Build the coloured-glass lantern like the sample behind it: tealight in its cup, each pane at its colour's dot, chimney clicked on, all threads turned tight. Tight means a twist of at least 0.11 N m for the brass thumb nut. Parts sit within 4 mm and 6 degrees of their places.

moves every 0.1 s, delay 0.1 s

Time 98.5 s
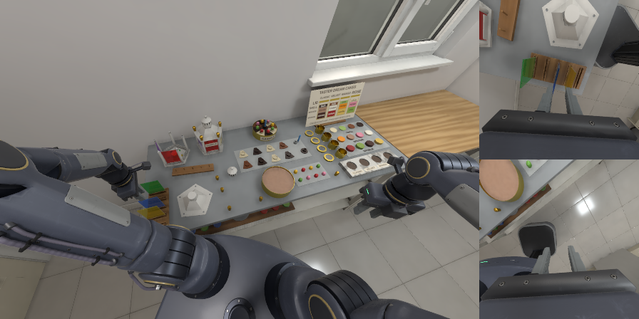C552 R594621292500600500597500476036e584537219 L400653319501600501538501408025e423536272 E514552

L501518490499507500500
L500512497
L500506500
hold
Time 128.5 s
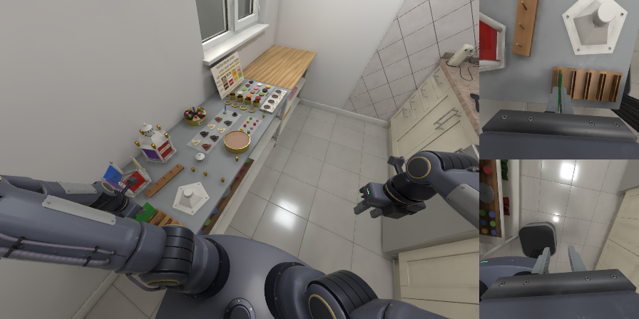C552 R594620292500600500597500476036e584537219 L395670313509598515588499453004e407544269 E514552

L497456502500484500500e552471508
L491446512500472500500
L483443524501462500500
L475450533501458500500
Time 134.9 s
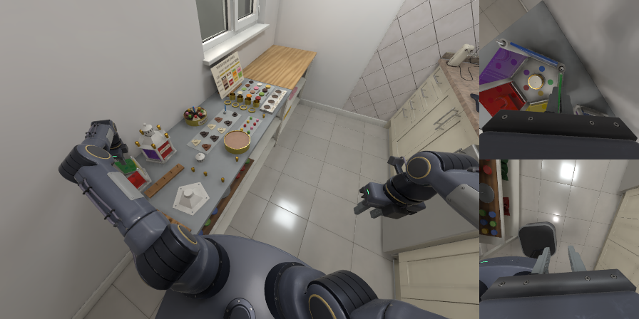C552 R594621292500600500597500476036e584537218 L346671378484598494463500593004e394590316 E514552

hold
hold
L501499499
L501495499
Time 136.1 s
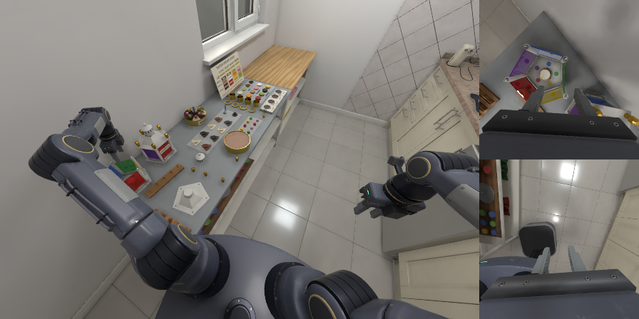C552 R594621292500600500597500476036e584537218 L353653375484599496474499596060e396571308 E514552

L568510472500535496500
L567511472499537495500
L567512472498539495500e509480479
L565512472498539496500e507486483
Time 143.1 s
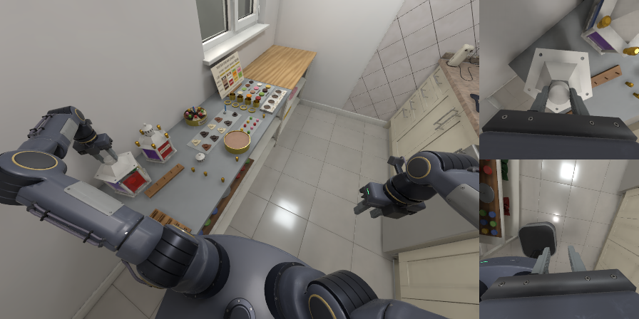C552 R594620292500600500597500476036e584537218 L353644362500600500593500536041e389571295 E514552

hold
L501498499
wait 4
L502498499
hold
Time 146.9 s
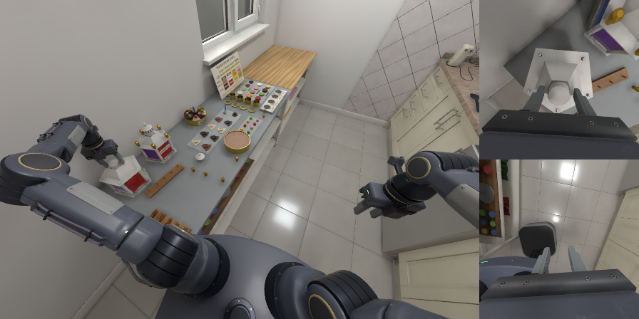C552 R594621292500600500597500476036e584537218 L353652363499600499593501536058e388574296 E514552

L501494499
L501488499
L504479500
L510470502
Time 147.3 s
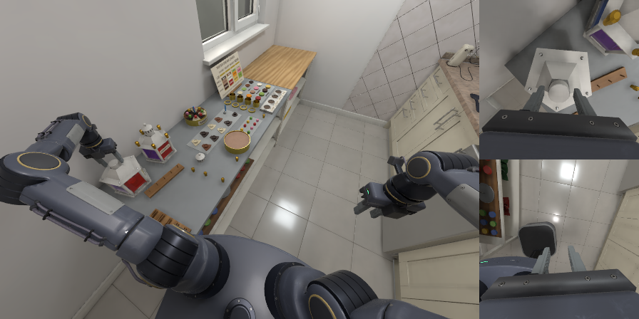C552 R594621292500600500597500476036e584537218 L353651363499600499593501536058e389573296 E514552

L525470508e510484498
L544481514e512483501
L559493518e514484504
L566499520e515486508
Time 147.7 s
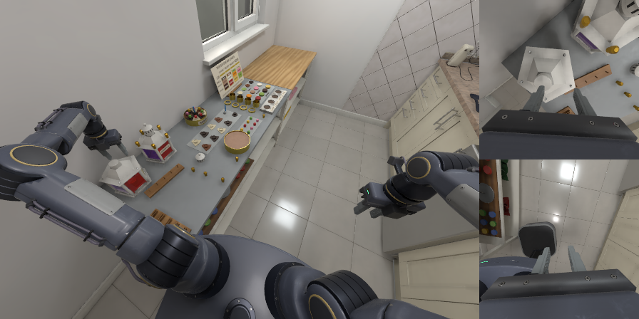C552 R594621292500600500597500476036e584537219 L366641367499600499593501536058e392567295 E514552

L565503520e514491512
L565504520e514494515
L566504521e514497518
L567504521e514500521
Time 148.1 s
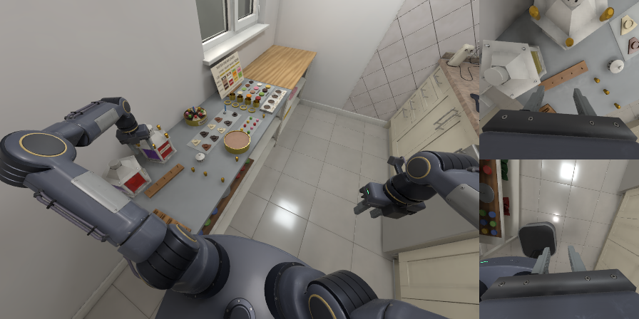C552 R594621292500600500597500476036e584537218 L392642375499600499593501536058e398562300 E514552

L563504520e514503522
L555503517e513504522
L545502513
L530501509
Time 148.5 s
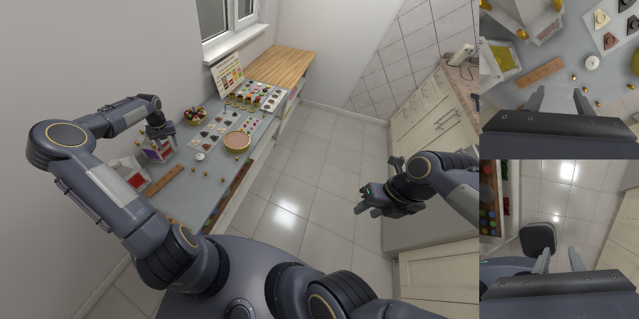C552 R594621292500600500597500476036e584538218 L417644383499600499593501536058e404563309 E514552

L516501504
L506500501
hold
L500499499
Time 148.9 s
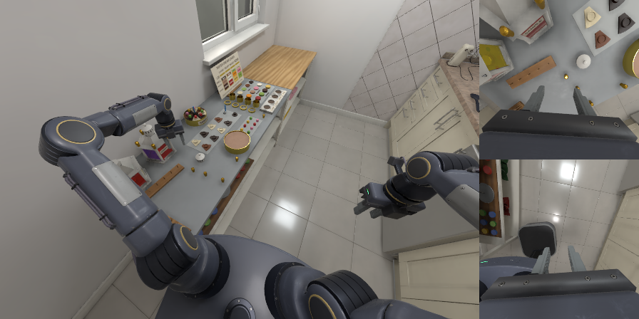C552 R594621292500600500597500476036e584537218 L423644385499600499593501536058e407564312 E514552

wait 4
L499499499
hold
hold
hold
B502499500
B508498500
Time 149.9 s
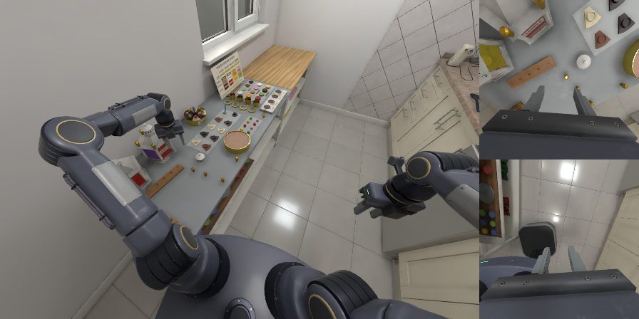C552 R594621292500600500597500476036e584537218 L423644385499600499593501536058e407564312 E514552

L501499499 B517496500
B527493500
B536490499
B543488499
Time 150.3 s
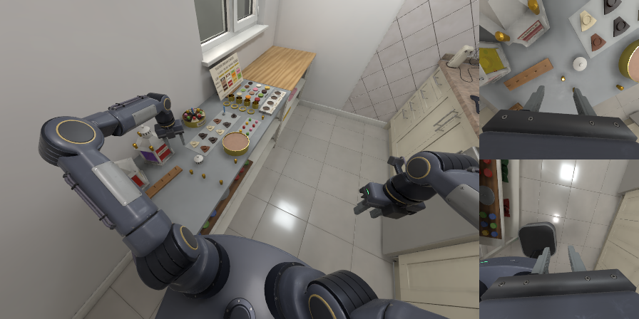C552 R594620292500600500597500476036e585537219 L423644386499600499593501536058e407564313 E514552

B551487499
B557485500
B563484500
B567482500
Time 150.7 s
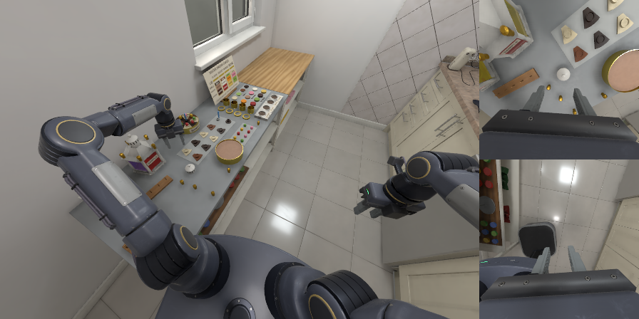C552 R594621292500600500597500476036e584537219 L423644386499600499593501536058e407564313 E514552

B569482499
B571481499
B570482499
B572481499
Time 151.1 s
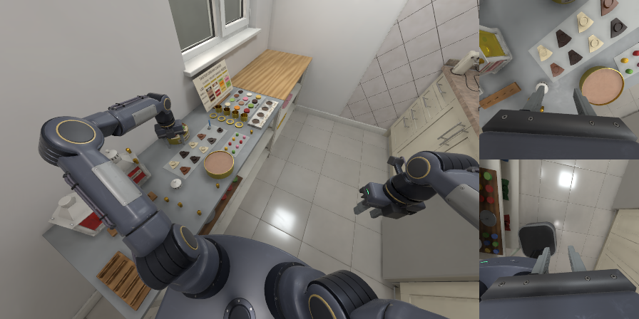C552 R594621292500600500597500476036e584537218 L423644385499600499593501536058e406564312 E514552

B569482499
B565483500
B561484500
B553486500
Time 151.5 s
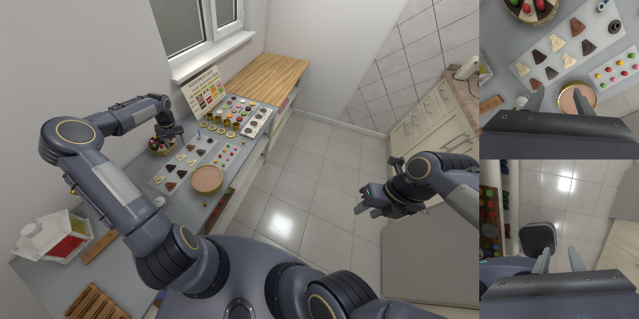C552 R594621292500600500597500476036e584537218 L423644385499600499593501536058e407564312 E514552

B549487499
B541489499
B533491500
B523494500
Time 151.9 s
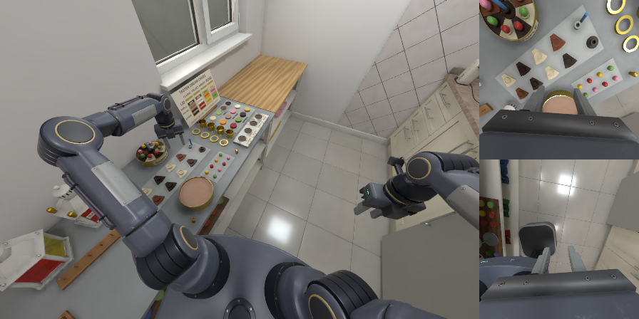C552 R594621292500600500597500476036e584537217 L422644385499600499593501536058e406563311 E514552

B514496500
hold
hold
hold
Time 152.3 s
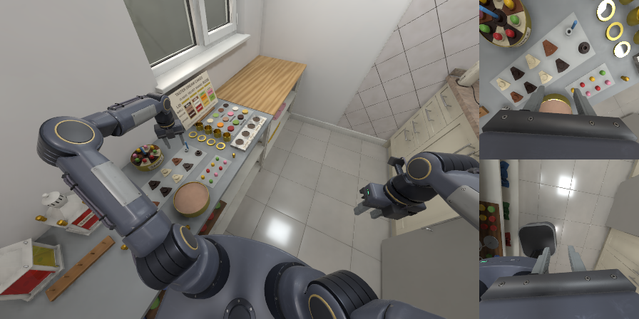C552 R594621291500600500597500476036e584538217 L422644385499600499593501536058e406563311 E514552

hold
hold
hold
hold
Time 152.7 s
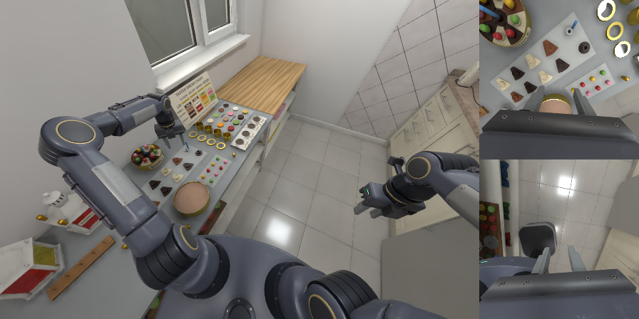C552 R594621292500600500597500476036e584537218 L423644385499600499593501536058e407564312 E514552

hold
E512498
E539493
E572487
E600482
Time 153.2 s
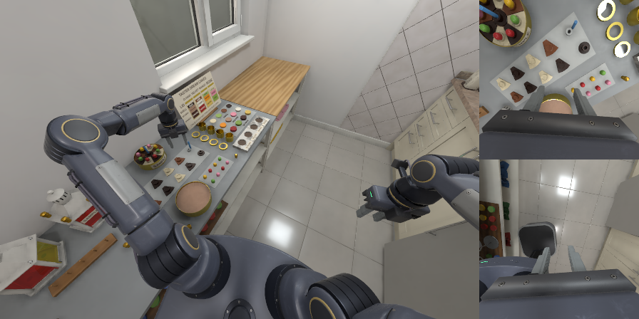C551 R597621288500600500596500472036e583538215 L429644388499600499595501532058e410564316 E516551

E610481
E599483
E569488
hold
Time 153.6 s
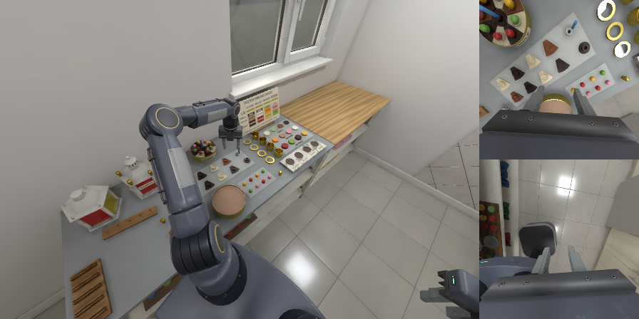C547 R611622243500600500577500436036e570539181 L498646402499600500600501492058e452565344 E540547

hold
hold
hold
hold
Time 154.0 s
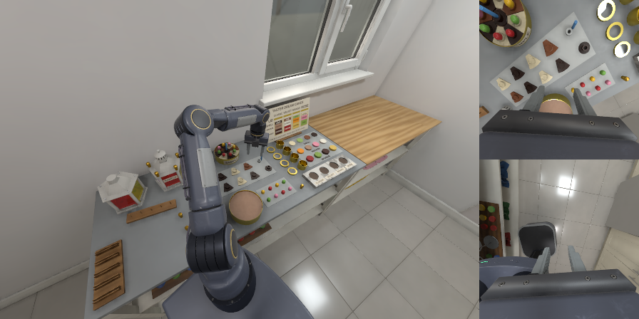C546 R612623228500600500568500426036e563539172 L521646400499600500598501479058e467566348 E547546

hold
L505502498500501500482
L513505496500503500500
L525510492500506500500
L536514489500509500500
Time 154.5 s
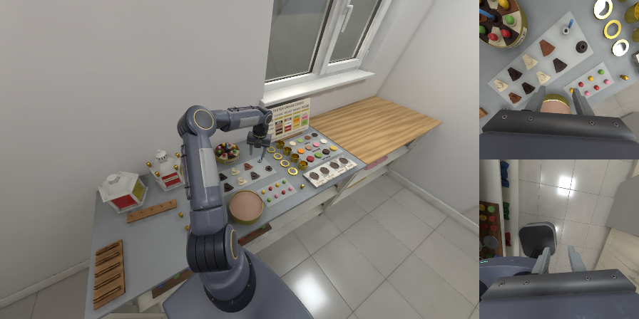C546 R612623228500600500567500426036e563539172 L524648400499600500597501476047e468567349 E547546

L548520486500514500500
L554522485500518500500
L557523484500521499500e536525515
L558524483501523499500e539528514
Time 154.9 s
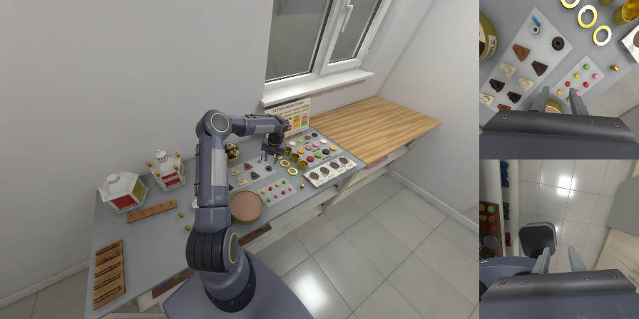C546 R612623228500600500567500426036e563539172 L544656394499600499590501456040e479572354 E547546

L558524484501524499500
L559524483500524499500
L557524484500523500500
L557525484500522500500
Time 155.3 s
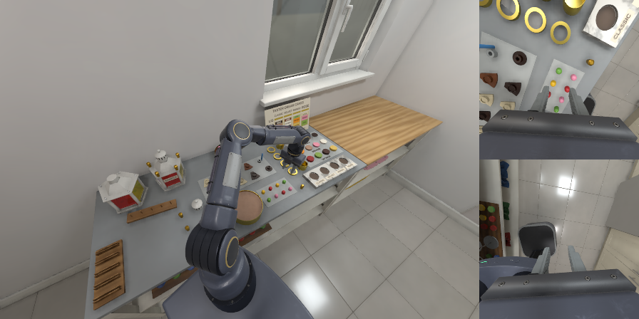C546 R612623228500600500567500426036e563539172 L568667388499600500570500429040e496584359 E547546

L552527486501519499500
L543530488501515499500
L527528492500510499500e527528495
L515524495500506499500e516524498
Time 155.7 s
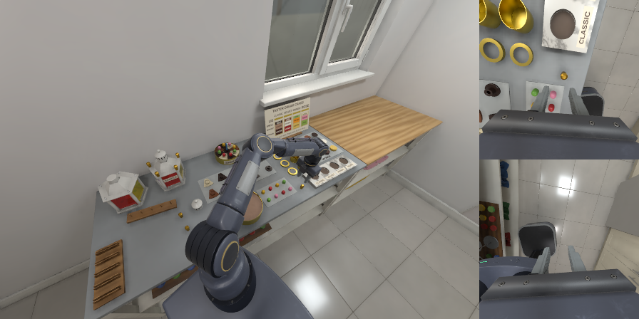C546 R612623228500600500567500426036e562540172 L588678382499600500550500413040e516596356 E547546

L505518498500503499500
L501512499
L499505500
hold
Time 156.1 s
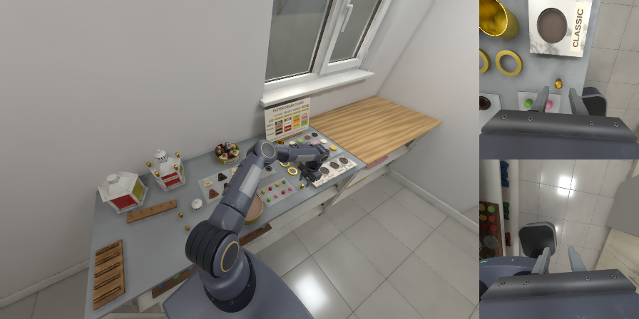C546 R612623228500600500567500426036e562540172 L590685381500600500547500412040e520603356 E547546

L499499500
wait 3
L500504500
L500509501
L500516501
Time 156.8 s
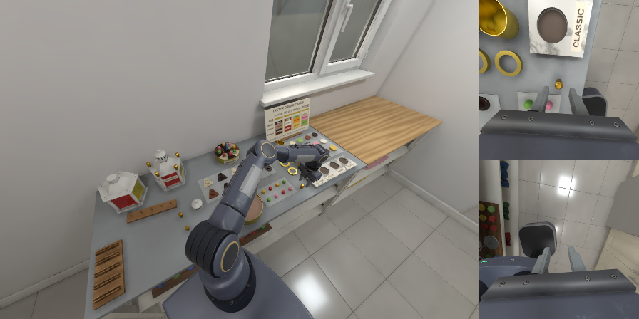C546 R612623228500600500567500426036e562540172 L590686382500600500547500412040e520604356 E547546

L499519500
L499518499
L499512500501500500500
hold
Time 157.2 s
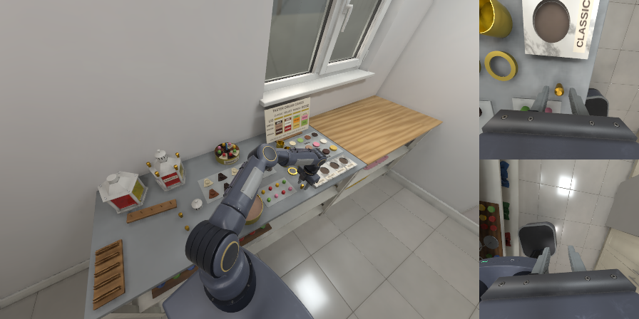C546 R612623228500600500567500426036e562540172 L590693382500600500547500412040e521608356 E547546

hold
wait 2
L499500499500500500475
hold
hold
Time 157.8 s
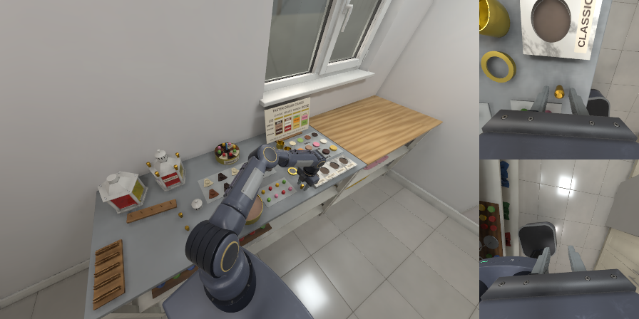C546 R612623228500600500567500426036e562540172 L590695382500600500547500412040e522609356 E547546

L500499500
hold
hold
hold
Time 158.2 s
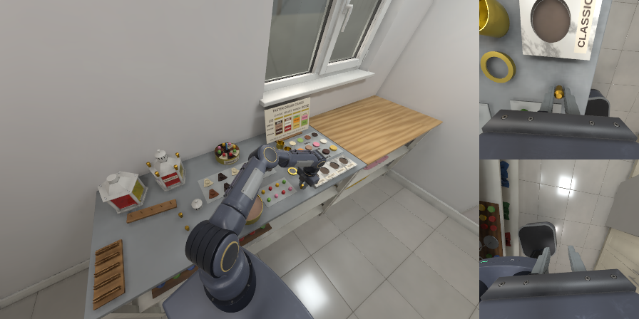C546 R612623228500600500567500426036e562540172 L591695382500600500547500412019e522609355 E547546

hold
L499492500
L498484500
L493470500
L484461501e481474506
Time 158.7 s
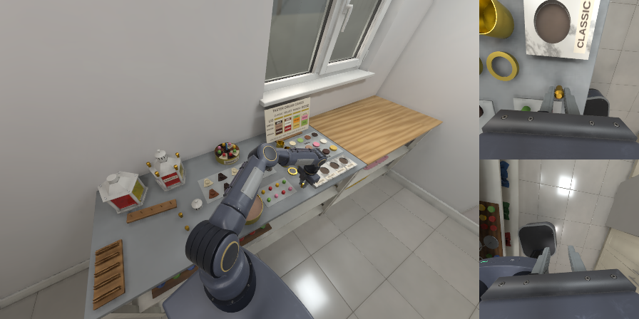C546 R612623228500600500567500426036e562540172 L590691382500600501547501412018e521607355 E547546

L466460504e464470511
L449468506
L437480508
L433487509
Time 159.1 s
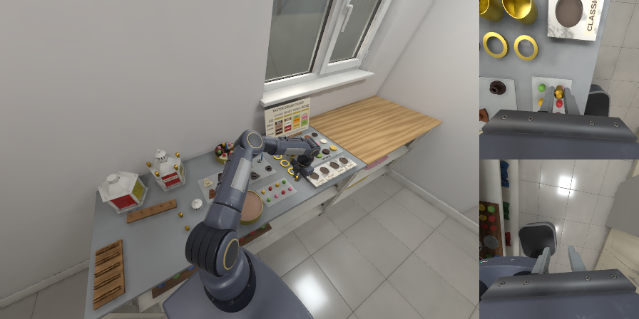C546 R612623228500600500567500426036e562539172 L575677384500600501547501412018e508595359 E547546

L433492508
L433492508e446480498
L434492508e448482494
L432492509e449482490
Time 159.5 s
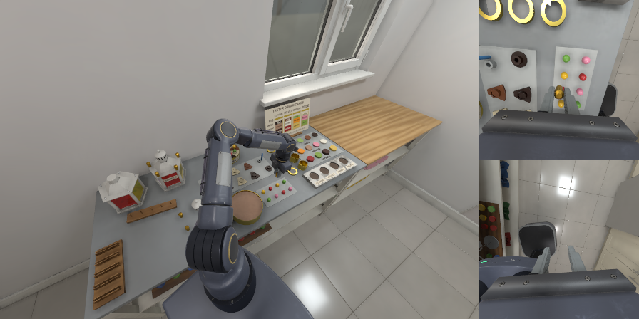C546 R612623228500600500567500426036e563540172 L548673388500600501547501412018e485584360 E547546

L434492508e453483487
L432492508e455484484
L433492508e458485481
L435492508e462487480
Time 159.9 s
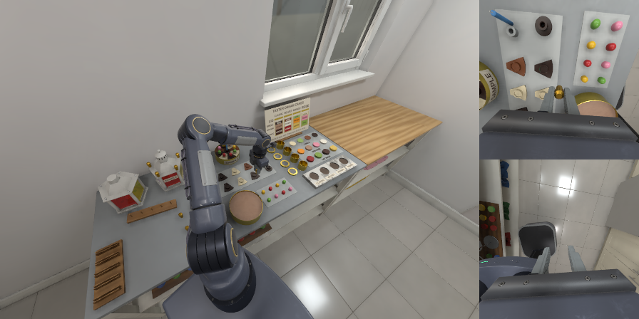C546 R612623228500600500567500426036e563539172 L521670392500600500547500412018e464577355 E547546

L440493507
L449495506
L464498504
L477500502
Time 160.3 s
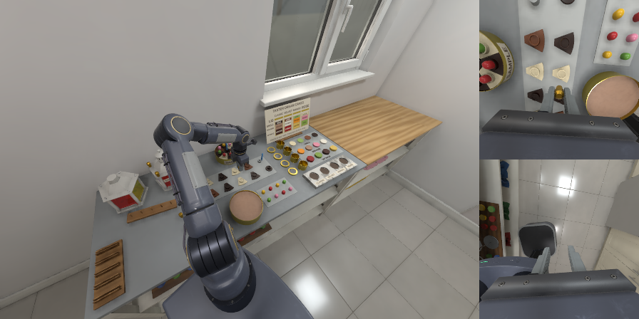C546 R612623228500600500567500426036e563539172 L498668395500600500547500412018e451572347 E547546

L490500501
L496500500
hold
hold
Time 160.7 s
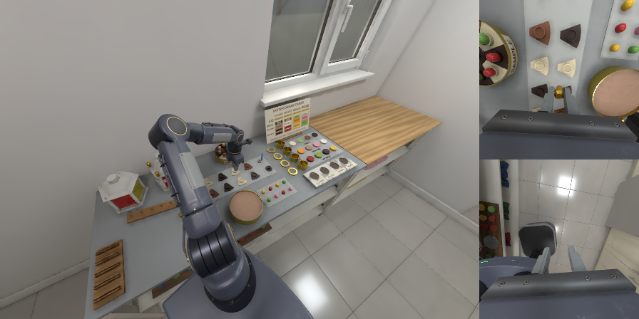C546 R612623228500600500567500426036e563539172 L494669396500600500547500412018e448571345 E547546

B499500500
B494501498
B483504494
B469507490
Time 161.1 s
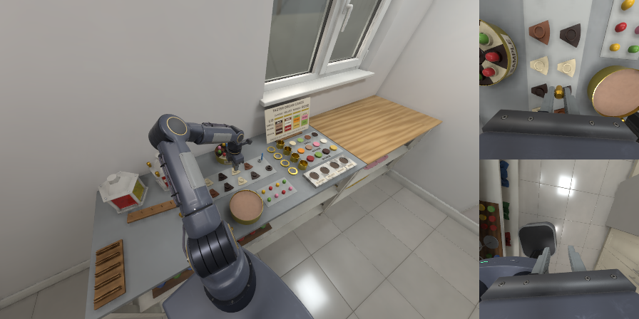C546 R612623228500600500567500426036e563539172 L494669395500600500547500412018e448571345 E547546

B457509486
B447512483
B441513481
B436515479
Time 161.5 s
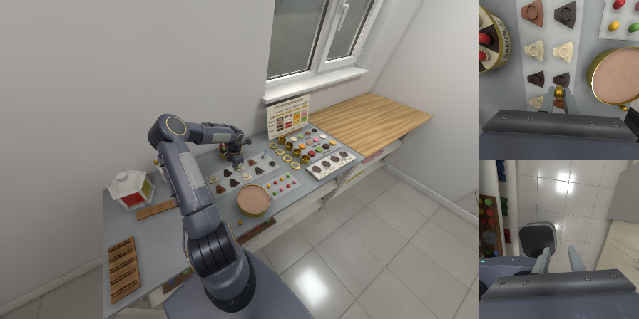C546 R612623228500600500568500426036e565540173 L494668396500600501547501412018e449571346 E547546

B434515478
B436515479
B440513481
B446512483
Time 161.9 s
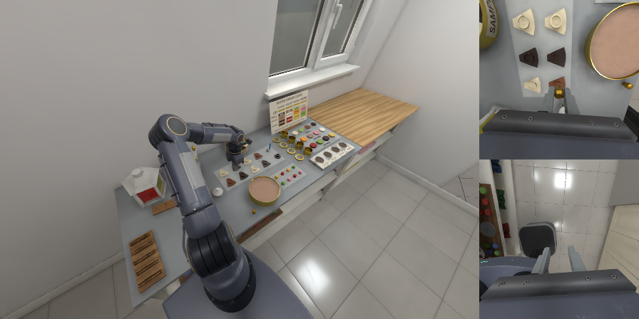C546 R612623228500600500567500426036e567539174 L494669396500600501547500412018e451571347 E547546

B454510485
L500499499 B465508488
B477505492
hold
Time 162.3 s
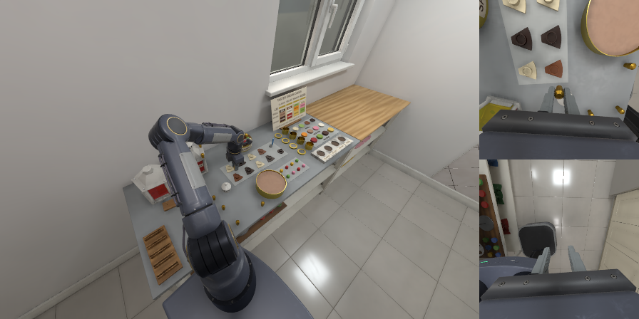C546 R613622228500600500567500426036e564539173 L495669396500600501547500412018e449571346 E547546

B498500500
hold
B498500499
B497501499
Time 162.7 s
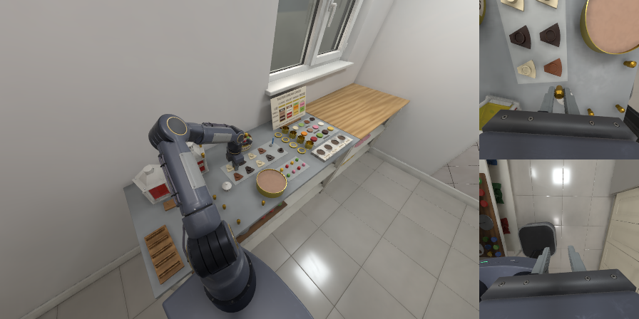C546 R612623228500600500568500426036e563539172 L494669396500600500547500412018e448571345 E547546

B495501498
B495501498
B494501498
B493502498
